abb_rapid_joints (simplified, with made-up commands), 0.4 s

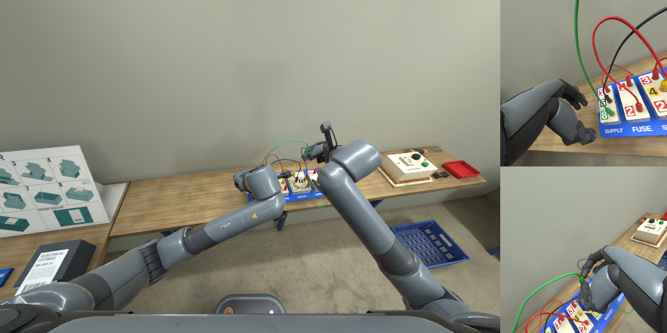R joints 6 35 -18 137 9 -85 106, 543 -191 230, 47 55 -69, 64 -75 -16, 0, tips 16 36 108, 25 57 109, 6 45 63, -14 43 56. L joints 27 13 -57 110 -8 -113 91, 481 3 100, 3 -4 -100, -84 -54 0, 50, tips 16 -15 124, 27 -79 125, 6 -83 125, -13 -40 67. Torso joints 720. Base. Head 0 48. Camera 129 0 623, 67 0 -74, 0 -100 0
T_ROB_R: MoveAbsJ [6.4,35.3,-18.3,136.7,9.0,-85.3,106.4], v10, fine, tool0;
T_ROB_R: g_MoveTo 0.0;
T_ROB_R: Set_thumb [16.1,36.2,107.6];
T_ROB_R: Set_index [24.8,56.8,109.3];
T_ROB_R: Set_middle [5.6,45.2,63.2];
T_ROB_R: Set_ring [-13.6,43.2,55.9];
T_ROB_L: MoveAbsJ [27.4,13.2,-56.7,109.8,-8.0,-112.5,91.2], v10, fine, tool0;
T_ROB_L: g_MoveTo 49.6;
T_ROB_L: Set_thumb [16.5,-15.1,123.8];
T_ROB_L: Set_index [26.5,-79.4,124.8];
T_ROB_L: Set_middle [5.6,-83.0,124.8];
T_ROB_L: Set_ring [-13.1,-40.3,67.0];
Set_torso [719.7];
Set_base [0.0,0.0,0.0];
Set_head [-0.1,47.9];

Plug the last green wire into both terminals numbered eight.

T_ROB_R: Set_thumb [20.1,49.1,100.6];
T_ROB_R: Set_index [23.8,44.7,101.5];
T_ROB_R: Set_middle [5.6,45.7,62.8];
T_ROB_R: Set_ring [-13.6,43.2,55.8];
T_ROB_L: MoveAbsJ [27.5,13.0,-56.8,109.2,-8.0,-112.2,91.4], v10, fine, tool0;
T_ROB_L: g_MoveTo 18.7;
T_ROB_L: Set_thumb [16.7,-29.8,123.8];
T_ROB_L: Set_index [25.2,-64.4,124.8];
T_ROB_L: Set_middle [5.6,-65.7,124.9];
T_ROB_L: Set_ring [-13.2,-40.4,66.7];
